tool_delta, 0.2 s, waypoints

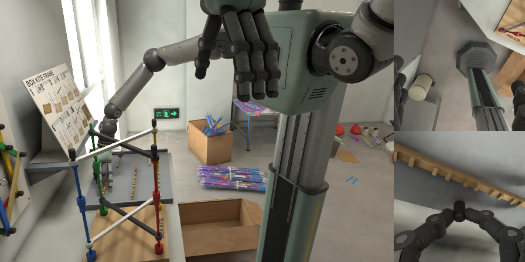R -431 628 960, -23 94 -25, 65 -4 -76, 9, tips 0 -14 144, 23 88 140, 0 12 145, -23 89 140. L 43 67 377, 0 100 0, -47 0 88, 126, tips 0 76 145, 23 -74 147, 0 -74 147, -23 -74 147. Base. Camera 670, 1 38 93, 100 -2 0

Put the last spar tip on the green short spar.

R498512472500500500491t500518492i500496502m500474487r500497502 L500500500500500500500 B500500500
